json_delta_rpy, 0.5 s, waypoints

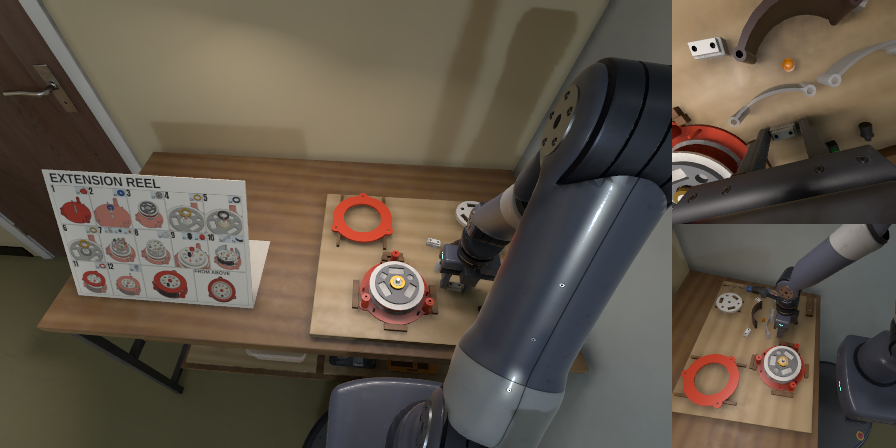R 396 -92 836, 0 0 -100, -11 -99 0, 44. Base. Camera 17 159 1511, 62 5 -78, 7 -100 0

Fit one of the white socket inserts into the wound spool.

{"arm": {"position": {"x": 0.2, "y": 0.2, "z": 0.3}, "rotation": {"roll": 0.0, "pitch": -0.1, "yaw": 0.0}, "grip": 0.00}, "base": {"forward": -0.1, "left": 0.0, "turn_left": 0.0}}
